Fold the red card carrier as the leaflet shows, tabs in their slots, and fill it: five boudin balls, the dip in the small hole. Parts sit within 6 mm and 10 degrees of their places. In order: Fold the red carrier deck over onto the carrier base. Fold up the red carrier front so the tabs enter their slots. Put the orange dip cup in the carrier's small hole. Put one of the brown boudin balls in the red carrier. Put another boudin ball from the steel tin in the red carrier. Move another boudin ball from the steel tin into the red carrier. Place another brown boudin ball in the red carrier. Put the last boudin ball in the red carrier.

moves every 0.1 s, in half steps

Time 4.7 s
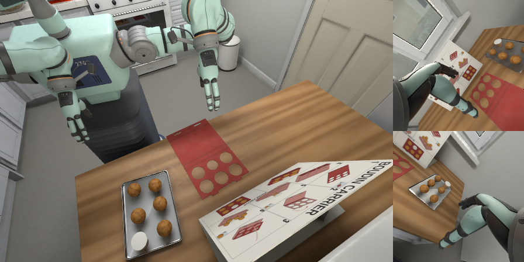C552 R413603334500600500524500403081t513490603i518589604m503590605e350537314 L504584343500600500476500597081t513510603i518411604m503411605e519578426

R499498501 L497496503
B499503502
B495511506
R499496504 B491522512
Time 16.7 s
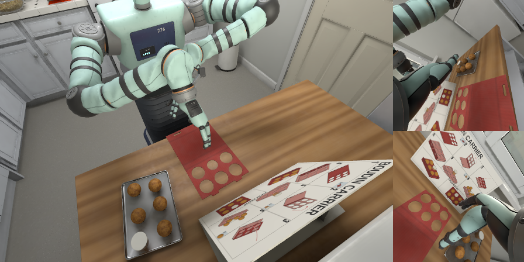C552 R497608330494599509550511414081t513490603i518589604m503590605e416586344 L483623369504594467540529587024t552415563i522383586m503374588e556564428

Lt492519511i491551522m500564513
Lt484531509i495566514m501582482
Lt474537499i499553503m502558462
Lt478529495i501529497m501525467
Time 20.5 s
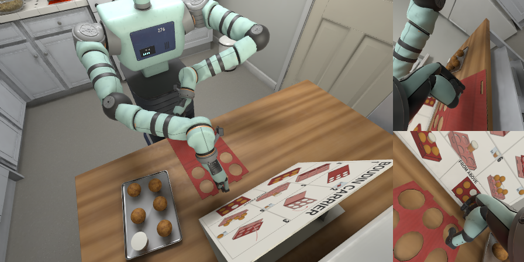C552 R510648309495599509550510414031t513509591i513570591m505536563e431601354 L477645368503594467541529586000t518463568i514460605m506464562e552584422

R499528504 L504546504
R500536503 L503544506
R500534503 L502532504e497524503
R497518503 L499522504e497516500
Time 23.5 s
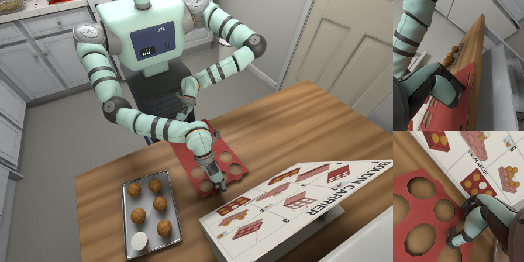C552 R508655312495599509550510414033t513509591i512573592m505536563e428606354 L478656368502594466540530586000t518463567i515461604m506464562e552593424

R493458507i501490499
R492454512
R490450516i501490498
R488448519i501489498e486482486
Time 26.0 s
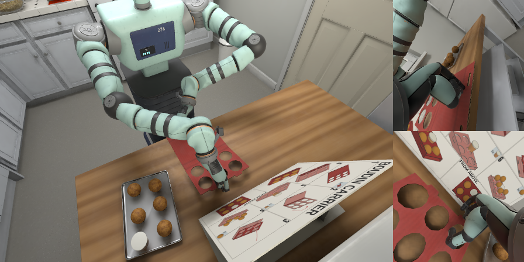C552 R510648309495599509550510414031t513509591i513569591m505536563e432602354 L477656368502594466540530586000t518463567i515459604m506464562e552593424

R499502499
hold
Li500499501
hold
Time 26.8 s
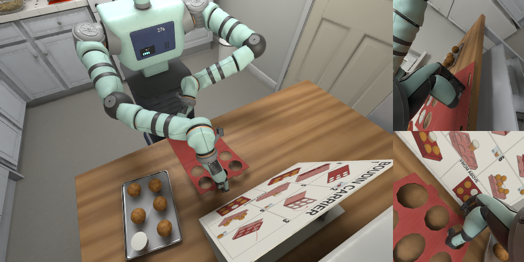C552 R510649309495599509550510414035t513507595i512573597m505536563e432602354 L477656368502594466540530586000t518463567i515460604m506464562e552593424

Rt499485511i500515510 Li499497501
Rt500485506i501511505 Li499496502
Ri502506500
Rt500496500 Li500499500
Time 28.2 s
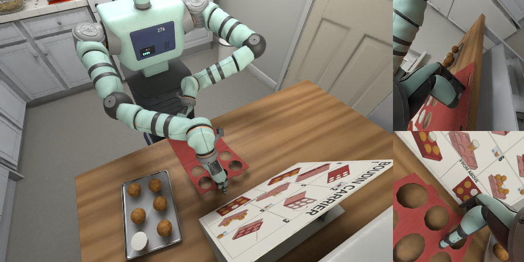C552 R510649309495599509550510414057t513491604i513585605m505536563e432602354 L477656368503594466540530586000t518463567i515461604m506464562e551593424

R501496496t500515501i500489500
R501496496t500513500
R500496497501500499500t500511500i500491500 Li500498501
Rt500503500i500497500
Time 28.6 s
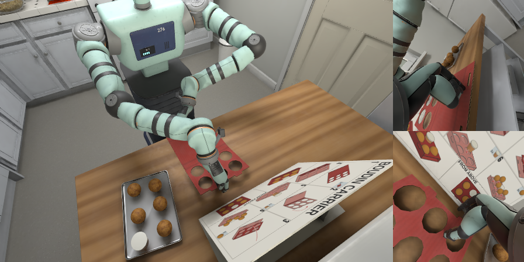C552 R511648308495599509549510414035t513507605i513573606m505536563e433601355 L477656368502594466540530586000t518463567i515461604m506464562e551593424

Rt501514499i501485499m500500498
Rt500503500i500497500m500501500 Li499496501
Rt500502500i500498500
Rm500500501 Li499496501
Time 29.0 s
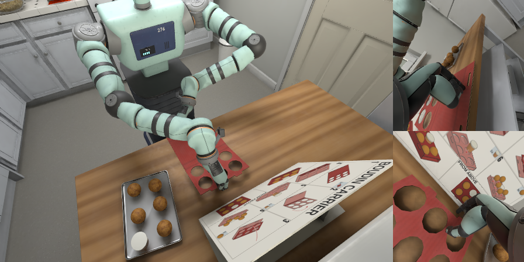C552 R511648308495599509549511414026t513513605i513565606m505537562e433601355 L477656368502594466540530586000t518463567i515461604m506464562e552593424

hold
hold
Li499495501
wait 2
R494506503499500501500
R492512509
R490508513
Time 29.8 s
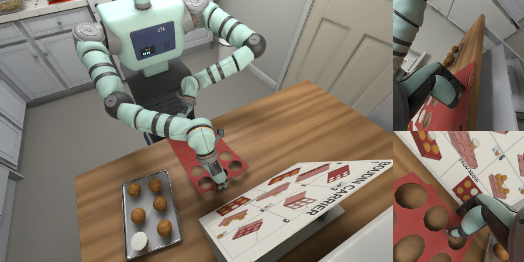C552 R510649309495599509549510413026t513513605i513565606m505537563e432602354 L477656368502594466540530586000t518463567i515461604m506464562e552593424

R488498516 Li499495501
R488468519 Li499494501
R486436520
R485426524e480476481
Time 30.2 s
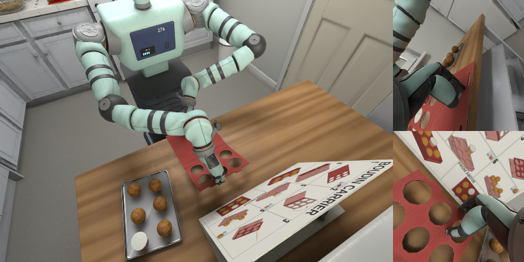C552 R508643313495600508549510413027t513513605i513567606m505537563e427602352 L477656368502594466540530586000t518463567i515461604m506464562e552593424

R482428527
R481432529i500497500
R480434533
R478436534i500496500 Li499494501
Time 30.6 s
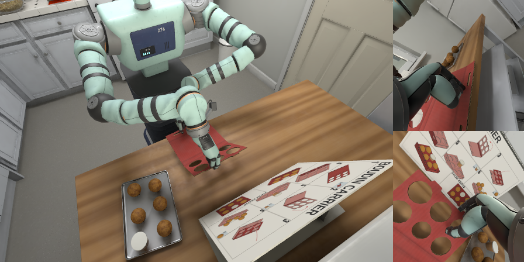C552 R504628319495600508549509413027t513513605i513568606m505537563e422598348 L477656368502594466540530586000t518463567i515461604m506464562e552593424

R477438536i500496499 Li499493501
R475440540i500496499
R476440543 Li499492502
R471442545i500497500
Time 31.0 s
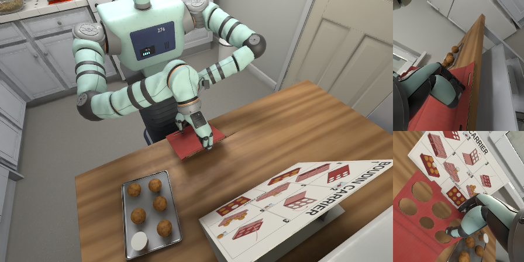C552 R499615328495600508549509413026t513513605i513566605m505537563e418592346 L477656368502594466540530586000t518463567i515460604m506464562e552593424

R471446547 Li499492502
R471450550 Li499491502
R469454550i500497500
R466458553 Li498490502
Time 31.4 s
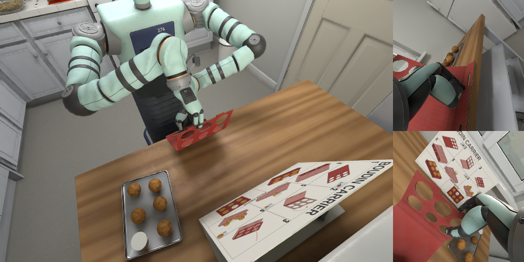C552 R492604339495600508549509413026t513513605i513565605m505537563e414584343 L477656368502594466540530586000t518463567i514460605m506464562e552593424

R466462556 Li498490502
R465468560496500499500 Li498489502
R462472563491500495500
R460478565488500492500e483460500 Li498489502
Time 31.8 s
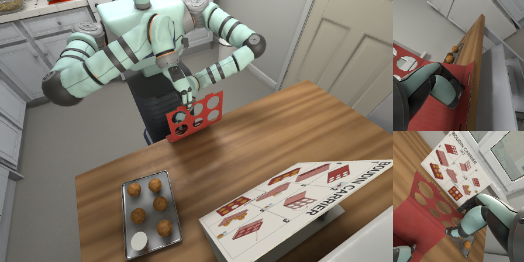C552 R485596353498600503549504413026t513513605i513565605m505537563e408572342 L477656368502594466540530586000t518463567i514459605m506464562e552593424

R465486560489500495500e486462500 Li498489502
R477492536494500497500e493474502 Li498489502
R496498504 Li498488502
R523504461511500505500i500499500
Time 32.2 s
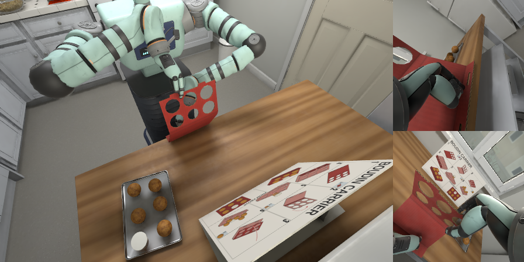C552 R480595361501600497549497413025t513513605i513565605m505537563e407567342 L478656369502594466540530586000t518463567i514458605m506464562e552593424

R541510426520500511500
R546522411516500510500e531560502
R546532414509500505500e536568506
R542542418e534568511 Li498488502
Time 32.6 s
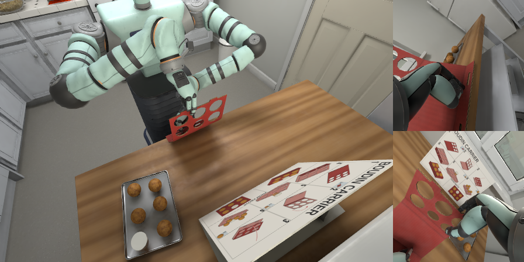C552 R490599344494599509549511413026t513513605i512565605m505537563e413578343 L478656369502594466540530586000t518463567i514458605m506464562e552593424

R541548423e531564513
R539556427i500500501
R537562430 Li498488502
R532570434 Li498488502
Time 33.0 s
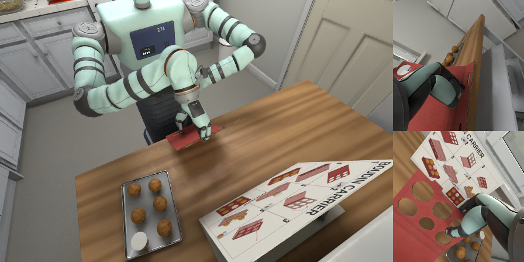C552 R499611328494599510549512414026t513513605i512565606m505537563e420590346 L478656369502594466540530586000t518463567i514458605m506464562e552593424

R530570440
R523544453i500500499
R516512466 Li498488502
R513490471
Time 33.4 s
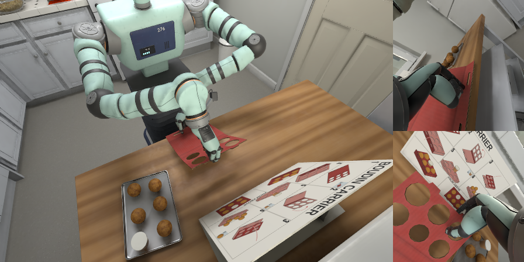C552 R505620318494599510549511413026t513513605i513565605m505537563e425593349 L478656369502594466540530586000t518463567i514458605m506464562e552593424

R511482474
R505486486 Li498488502
hold
Li498488502
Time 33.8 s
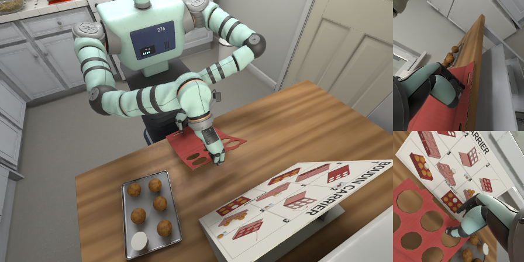C552 R506618315494599509549510413026t513513605i513565605m505537563e427591349 L478656369502594466540530586000t518463567i514458605m506464562e552593424

hold
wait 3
R498500496
hold
hold
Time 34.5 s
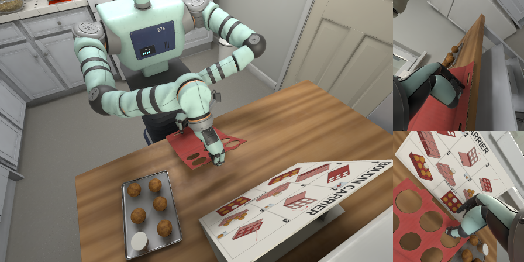C552 R506618315494599509549510413026t513513605i513565605m505537563e427591349 L478656369502594466540530586000t518463567i514458605m506464562e552593424

hold
L500504497
L500496497
L498492496i499490501
L497490500i499494500
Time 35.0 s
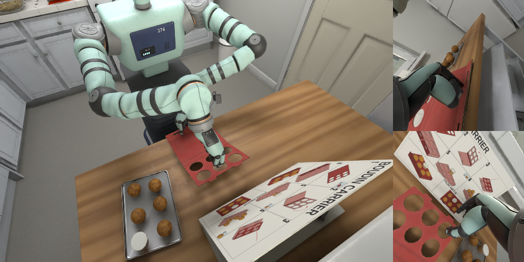C552 R506618314494599509549511413026t513513605i513565605m505537563e427591349 L478656368503594467540529587000t518463567i513450607m506464562e552592424

L499490504i500497500
R499500504 L499488504i500502499
R504516493 L499484501i501507498
R509534481 L504482498i501507498
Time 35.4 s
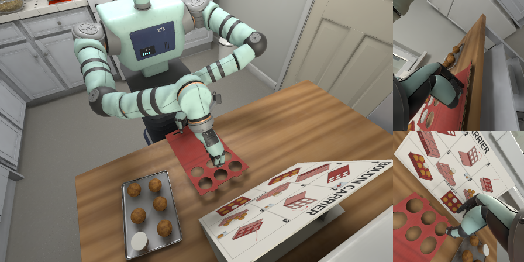C552 R507620313494599509549510413026t513513605i513565605m505537563e428591349 L478653368503594467540529587000t518463567i514455606m506464562e552591424

R511542477 L531490491493494504500i501504499e520496519
R511542480 L558498483486490509500i500499500e533510540
R510542484 L570502479485488510500i500499500e537518552
R507544490 L569502480485488510500e531520552
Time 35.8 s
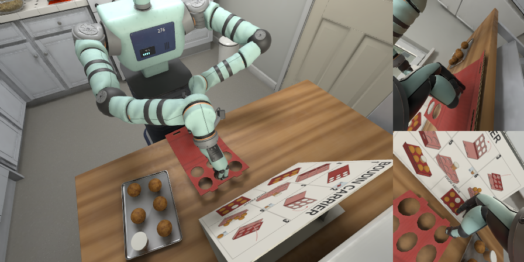C552 R510629308494599509549511413026t513513605i513565605m505537563e431594351 L488652364500592460533538586000t518463567i515461604m506464562e558592431

R503548494 L546510486489492506500e519522535
R500548497 L520518494493496502500i500499500e505524515
R499548499 L506522497e497524506
R497546500 L500522500499498501500i500499500e494520503
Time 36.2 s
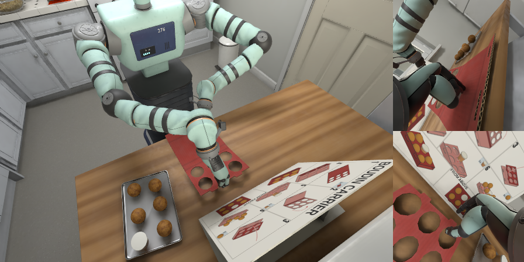C552 R511641307494599509549511413026t513513605i513565605m505537563e433598353 L495656362499589454529544585000t518463567i515462604m506464562e560596436

R497528503 L497514503i500499500e497512500
Le497510497
Li500499500
hold
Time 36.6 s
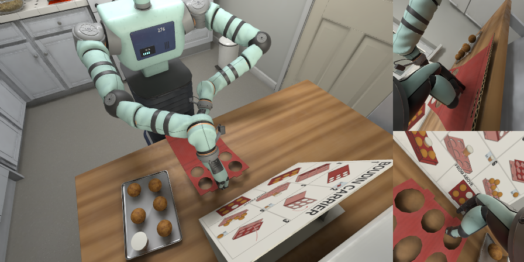C552 R511644308494599509549510413026t513513605i513565605m505537563e433600354 L495656362499588453528545585000t518463567i515461604m506464562e560597436

hold
hold
R497496500 Li499499500
R497496500
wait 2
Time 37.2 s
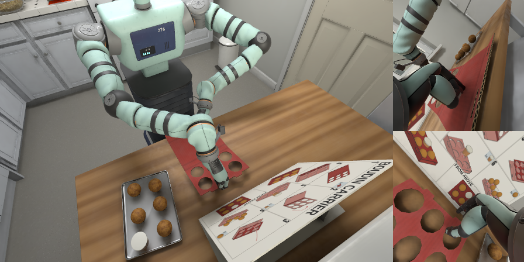C552 R510644307494599509549510413026t513513605i513565605m505537563e433600354 L495656362499588453528545585000t518463567i515461604m506464562e560597436

R496518504501498499500 L499514499
R493538507 L499516499
R489528512
R489504517 Li499498500
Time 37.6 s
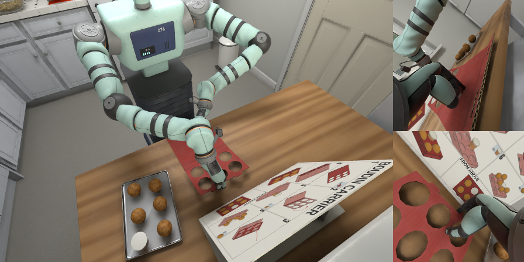C552 R509649310495599509550510414026t513513605i513565605m505537563e431603354 L495656362499588453528545585000t518463567i515461604m506464562e560597436

R489478517
R488456516
R485448519
R485450522
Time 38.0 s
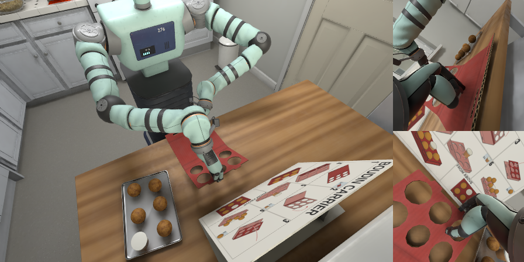C552 R507641314495600509550510414027t513513605i512567605m505537563e426603352 L495656362499588453528545585000t518463567i515461604m506464562e560597437

R485454524506498503500
R484456526511500505500i501497500 Li499498500
R481460529514500508500
R481462532517500511500 Li499497500
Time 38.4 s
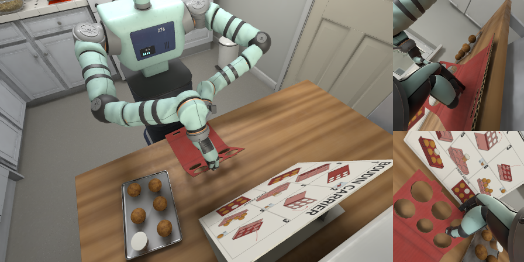C552 R503632320491598517549519415027t513513605i513568605m505537563e424600350 L495656362499588453528545585000t518463567i515461604m506464562e560597436

R480466533519500512500i500496500
R480472533519500512500i500495500
R486482520
R494492506i500495500 Li499497500
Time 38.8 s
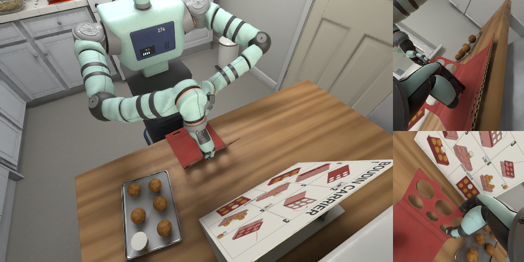C552 R500627326485595526548530417026t513513605i513566605m505537563e424597349 L495656362499588453528545585000t518463567i515460604m506464562e560597436

Ri500495500 Li499496500
R499498499503500500500 Li499496500
Li499495501
Li499495501
Rt500503500i500497500 Li499494501
Rt500505500i500499500 Li499494501
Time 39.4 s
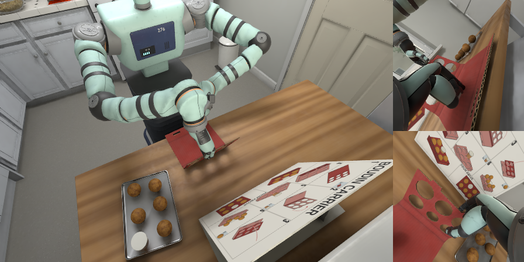C552 R500627326485595527548531418025t513513605i513565606m505537563e424597349 L495656362499588453528545585000t518463567i514460604m506464562e560597437

Li499493501
R497500500t500505500 Li499493501
Rt500504500 Li499492501
Rt500504500i500499500 Li499492501
